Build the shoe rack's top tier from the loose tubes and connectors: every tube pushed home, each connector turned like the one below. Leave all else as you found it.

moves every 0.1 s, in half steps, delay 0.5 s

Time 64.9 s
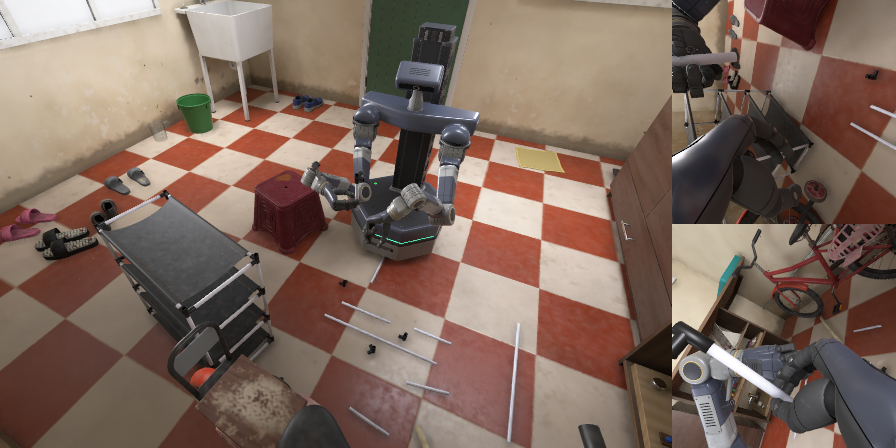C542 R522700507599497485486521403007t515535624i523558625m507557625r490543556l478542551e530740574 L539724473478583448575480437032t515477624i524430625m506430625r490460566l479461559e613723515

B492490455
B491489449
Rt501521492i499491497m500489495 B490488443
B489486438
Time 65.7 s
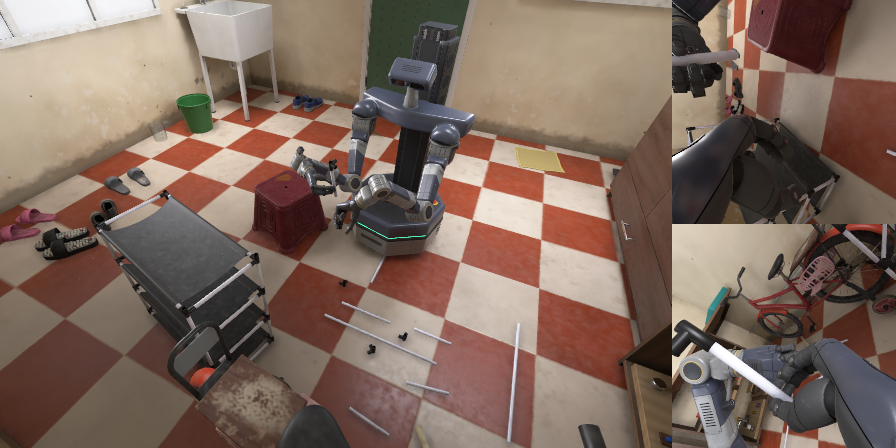C542 R497700531594497465467521408007t515535624i523557625m506556625r490543556l478542551e519740593 L507724494468583454560480423032t515477624i524430625m506430625r490460566l479461559e590723520

Ri498493497m499490495 B486483420
B486482418
B485482417
Rt501521492i499491496m499489494 B485482417
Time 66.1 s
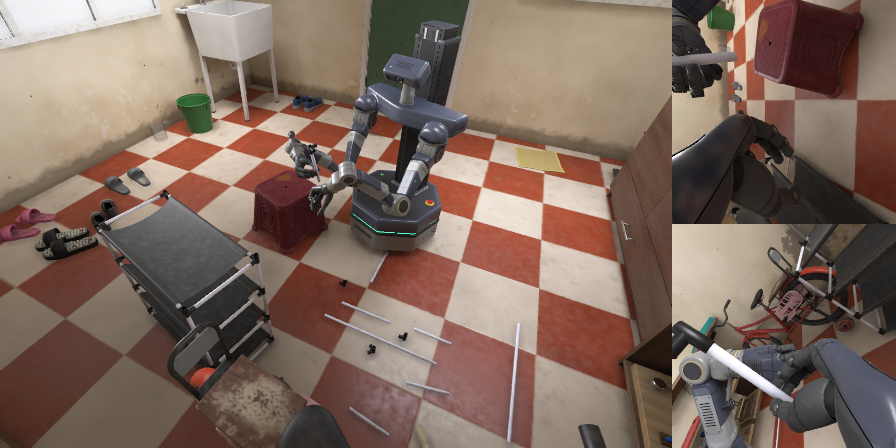C542 R477700561585497447449521417007t515535624i524557625m507556625r490543556l478542551e512740616 L479724523459583461543480412032t515477624i524430625m506430625r490460566l479461559e567723530

Rt501522491i499490496m499488494 B485482417
Rt501523491 B485482418
Rt501524491 B486482420
Ri498490496 B486483422
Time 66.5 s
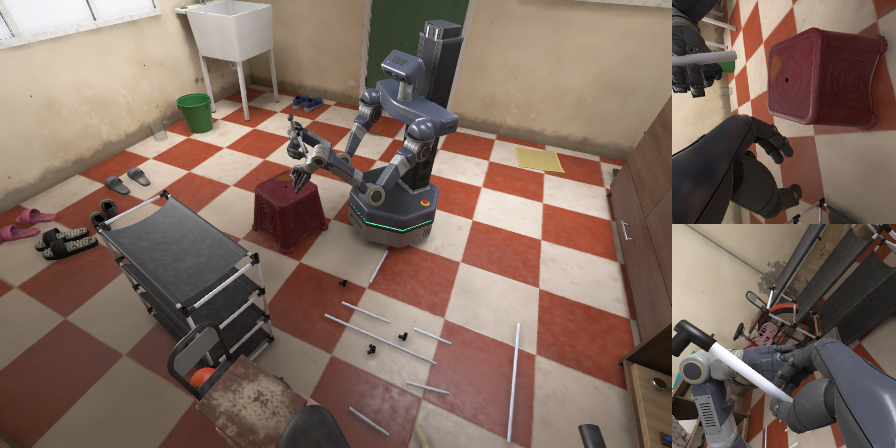C542 R462700600569497428430521432007t515535624i523558625m506556625r490543556l478542551e509740644 L455724562451583472520480404032t515477624i524430625m506430625r490460566l479461559e542723548

Rt502524490 B487483424
B487484427
Rt501523491 B488485431
B489486436
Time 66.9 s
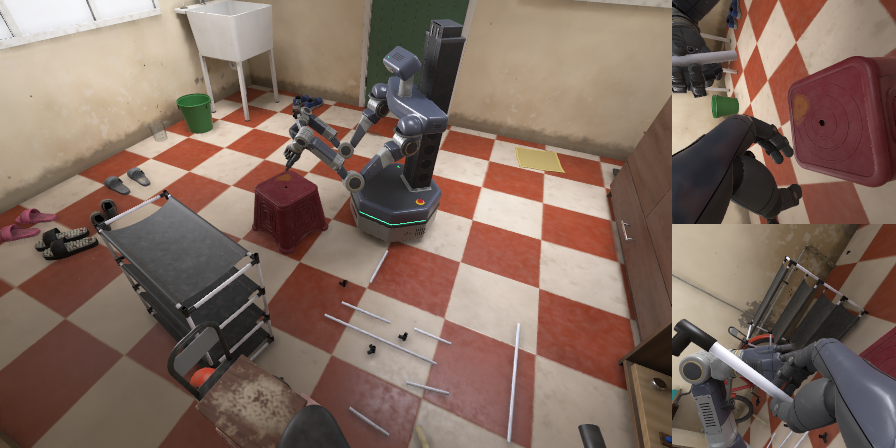C542 R458700642549497413415521452006t515535624i524557624m505556625r490543556l478542551e514740674 L441724608446583485495480402032t515477624i524430625m506430625r490460566l479461559e522723572

B490487441
Rt501522492 B491488447
B492489452
B493490458
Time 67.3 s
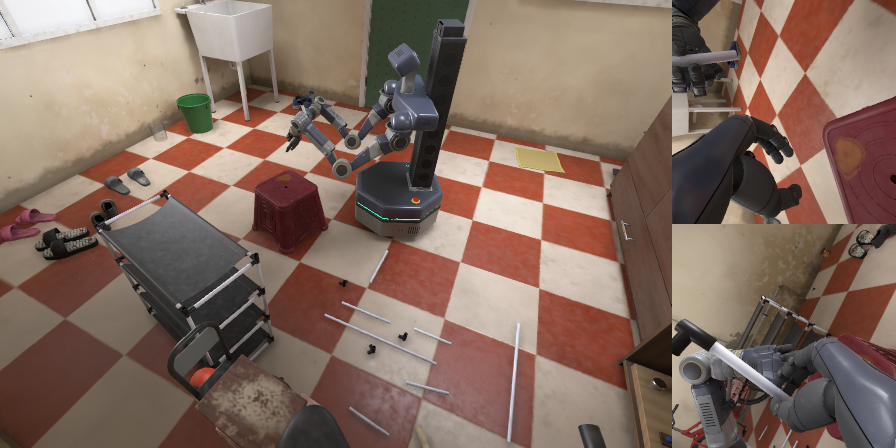C542 R462700681527497404406521472006t515536624i523558625m505556625r490543556l478542551e525740699 L439724651444583498473480406032t515477624i524430625m506430625r490460566l479461559e509723599

Rt501521492i498491497 B494492465
B495494472
Rt501520492m501489495 B496495479
Ri499491497 B498497486
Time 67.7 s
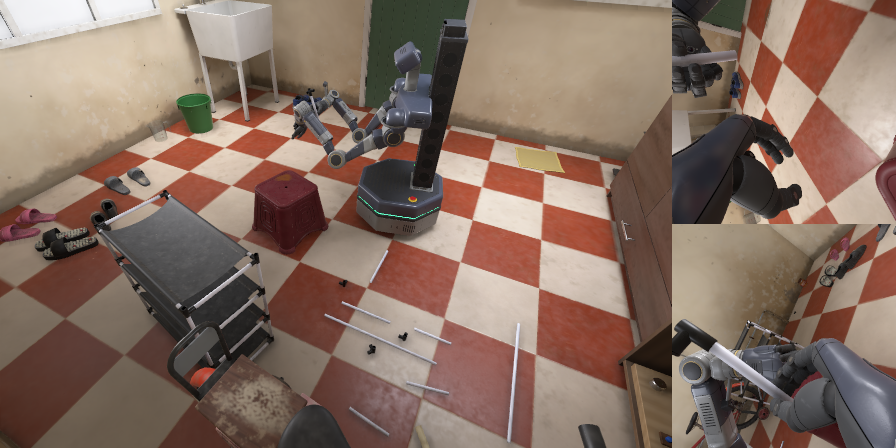C542 R472700709510497401403521489006t515535624i523557624m505556625r490543556l478542551e538740717 L444724684444583508457480412032t515477624i524430625m506430625r490460566l479461559e503723621

Rm500490495 B499499493
Rt500519493
hold
hold
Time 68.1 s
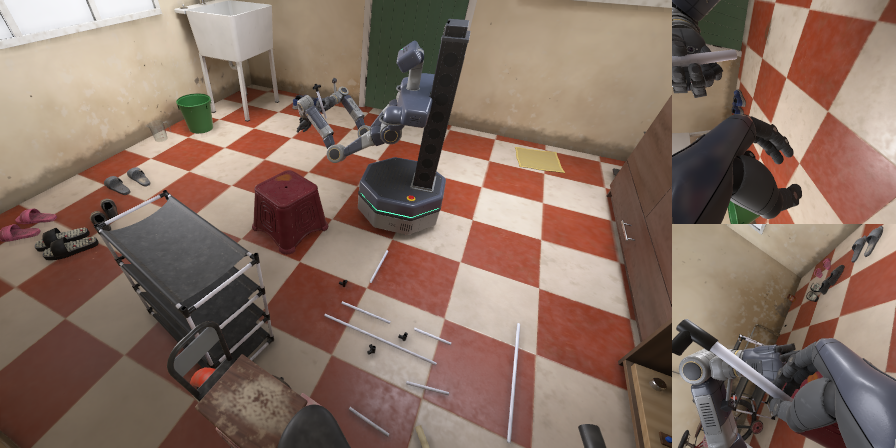C542 R480700725500497400402521499007t515535624i523558625m505556625r490543556l478542551e547740726 L449724703445583514449480417032t515477624i524430625m506430625r490460566l479461559e502723635

hold
R498490520501510502500t500518493i499492497 L498486525508488492500
R496482541504520505500 L493472551517478484500
R494480548504526505500 L494466561521474482500
